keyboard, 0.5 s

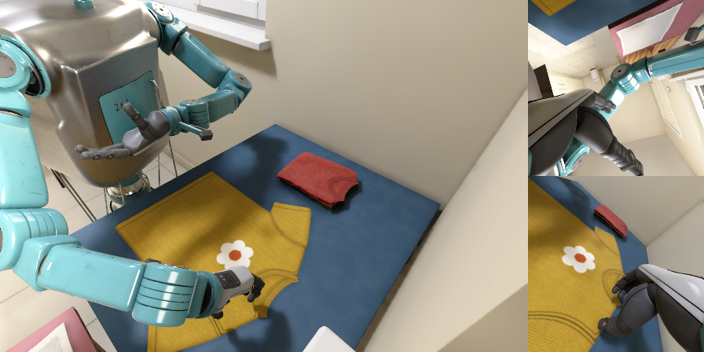R -43 545 245, 0 100 0, 80 0 60, 52, tips 15 13 124, 21 80 125, 4 80 125. L -274 268 423, -25 -67 -70, 72 -61 33, 96, tips 15 12 123, 21 -106 124, 4 -106 125. Base. Camera 598, 2 65 76, 100 -3 0

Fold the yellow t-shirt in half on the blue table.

L> d66 f71 s45 i31 q15 j54
